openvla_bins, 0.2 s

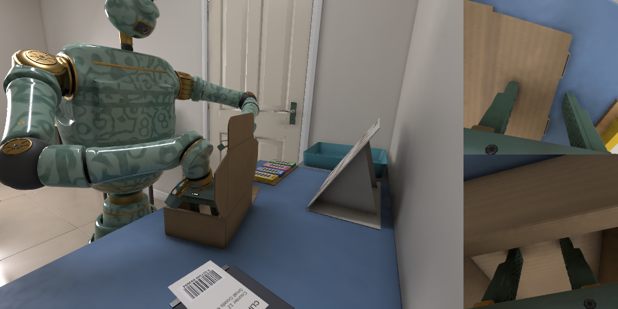R -67 169 601, 9 85 52, -94 -10 32, 44. L 36 107 868, -4 99 16, 34 -13 93, 51. Base. Camera 328, 2 -97 -24

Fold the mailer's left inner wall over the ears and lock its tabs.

128 128 128 128 128 128 103 128 128 128 128 128 128 119 128 128 128
